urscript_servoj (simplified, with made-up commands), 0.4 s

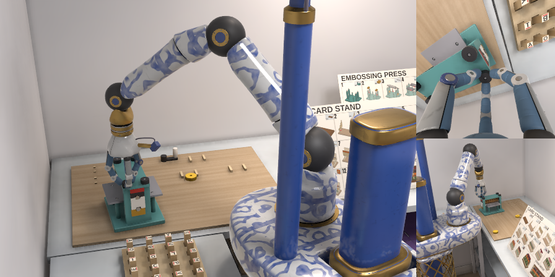R joints -29 37 19 93 -15 52 -58, 433 337 162, 0 0 -100, -35 94 0, 19, tips 0 -18 146, 14 9 146, -15 9 146. Torso joints 576. Base. Camera -883 790 935, 80 -43 -43, -48 -88 -1
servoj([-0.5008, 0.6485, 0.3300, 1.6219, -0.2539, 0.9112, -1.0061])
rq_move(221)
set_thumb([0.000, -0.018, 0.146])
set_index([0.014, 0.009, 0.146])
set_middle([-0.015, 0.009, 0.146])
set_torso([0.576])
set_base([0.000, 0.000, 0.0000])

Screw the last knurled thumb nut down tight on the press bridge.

servoj([-0.6473, 0.6271, 0.1214, 1.6252, -0.0948, 0.8941, -0.2170])
rq_move(248)
set_thumb([0.000, -0.006, 0.140])
set_index([-0.001, 0.000, 0.138])
set_middle([0.000, 0.000, 0.137])
set_base([0.000, 0.000, -0.0002])
